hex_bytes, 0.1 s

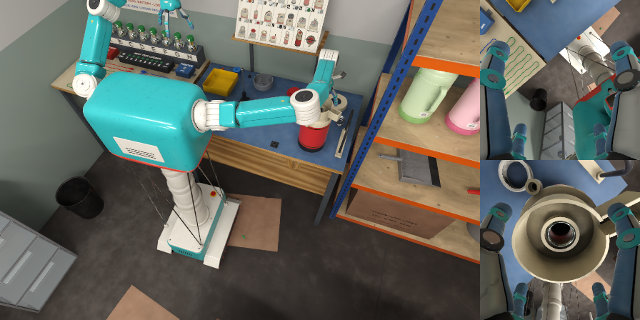R 296 954 961, 2 100 0, -45 0 -89, 126, tips 0 -70 123, 70 0 123, 0 70 123, -70 0 123. L -311 680 1158, 0 100 -1, 95 0 -31, 126, tips 0 73 123, 73 0 123, 0 -73 123, -73 0 123. Base. Camera 2019, -5 82 56, 100 6 0

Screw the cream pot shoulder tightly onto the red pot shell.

7F680482E8037FA661000800800800800800800800800800800800800800800800800800800000800800800800800800800800800800800800800800800
